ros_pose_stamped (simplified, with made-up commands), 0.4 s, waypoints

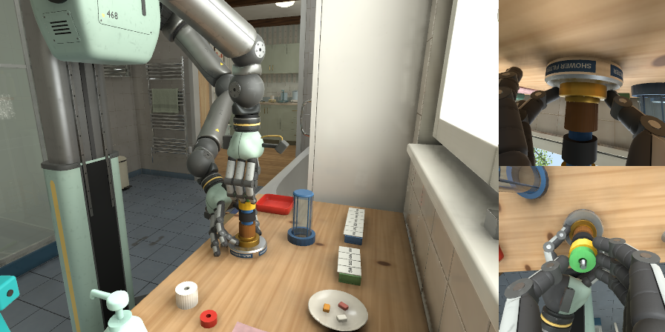R 519 -89 146, 0 1 -100, 0 -100 -1, 32, tips 0 -25 145, 23 22 147, 0 25 147, -23 23 147. L 511 -88 35, 70 -34 -62, 43 90 0, 52, tips 0 37 144, 23 -78 145, 0 -33 146, -23 -78 145. Base. Camera 773 -702 385, -36 90 -25, 93 38 0
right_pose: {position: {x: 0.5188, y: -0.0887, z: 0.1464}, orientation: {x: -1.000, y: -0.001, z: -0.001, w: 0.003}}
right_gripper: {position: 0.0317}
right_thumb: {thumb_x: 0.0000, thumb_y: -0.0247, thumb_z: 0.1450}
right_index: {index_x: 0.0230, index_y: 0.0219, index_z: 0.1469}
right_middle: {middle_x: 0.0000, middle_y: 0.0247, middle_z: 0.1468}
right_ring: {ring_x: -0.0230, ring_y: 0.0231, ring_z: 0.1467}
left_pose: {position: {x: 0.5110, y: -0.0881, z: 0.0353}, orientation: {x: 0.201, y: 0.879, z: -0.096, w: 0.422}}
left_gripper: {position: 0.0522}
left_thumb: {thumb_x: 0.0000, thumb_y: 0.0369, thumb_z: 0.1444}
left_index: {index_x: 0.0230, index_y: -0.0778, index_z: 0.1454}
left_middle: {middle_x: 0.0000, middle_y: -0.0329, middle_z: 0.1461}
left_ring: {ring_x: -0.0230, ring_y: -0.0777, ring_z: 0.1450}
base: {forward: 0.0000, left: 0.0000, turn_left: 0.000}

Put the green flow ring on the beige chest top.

right_pose: {position: {x: 0.5186, y: -0.0889, z: 0.1552}, orientation: {x: -1.000, y: -0.005, z: -0.002, w: -0.002}}
right_gripper: {position: 0.0140}
right_thumb: {thumb_x: 0.0000, thumb_y: -0.0116, thumb_z: 0.1408}
right_index: {index_x: 0.0230, index_y: 0.0160, index_z: 0.1447}
right_middle: {middle_x: 0.0000, middle_y: 0.0170, middle_z: 0.1448}
right_ring: {ring_x: -0.0230, ring_y: 0.0181, ring_z: 0.1451}
left_pose: {position: {x: 0.5103, y: -0.0879, z: 0.0324}, orientation: {x: 0.199, y: 0.881, z: -0.093, w: 0.420}}
left_gripper: {position: 0.0381}
left_thumb: {thumb_x: 0.0000, thumb_y: 0.0051, thumb_z: 0.1345}
left_index: {index_x: 0.0230, index_y: -0.0777, index_z: 0.1455}
left_middle: {middle_x: 0.0000, middle_y: 0.0121, middle_z: 0.1271}
left_ring: {ring_x: -0.0230, ring_y: -0.0778, ring_z: 0.1449}
base: {forward: -0.0003, left: -0.0007, turn_left: 0.000}
